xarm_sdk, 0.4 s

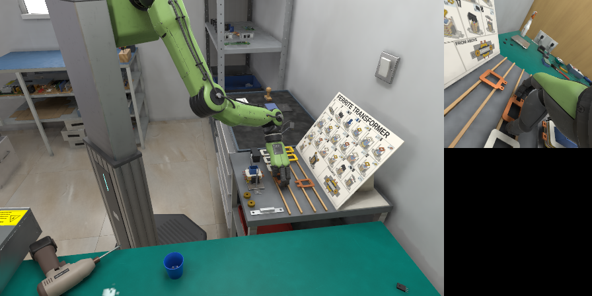R 275 -517 867, 2 -3 -100, -61 -79 2, 60, tips 15 8 125, 24 82 126, 6 82 125, -10 38 62. Base. Camera -446 -931 1519, 59 59 -54, 70 -71 -1
arm.set_servo_cartesian([275.4, -516.5, 866.7, 179.0, -1.9, -37.6])
arm.set_gripper_position(529)
arm.move_thumb(15.3, 7.5, 124.6)
arm.move_index(24.0, 82.3, 125.6)
arm.move_middle(6.4, 82.2, 125.4)
arm.move_ring(-9.7, 37.8, 61.8)
base.move(0.0, 0.0, 0.0)

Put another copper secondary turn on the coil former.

arm.set_servo_cartesian([277.2, -508.8, 897.4, 178.4, -2.9, -29.9])
arm.set_gripper_position(396)
arm.move_thumb(15.2, 19.6, 123.8)
arm.move_index(23.6, 77.3, 125.4)
arm.move_middle(6.3, 75.8, 124.3)
arm.move_ring(-9.7, 37.8, 61.9)
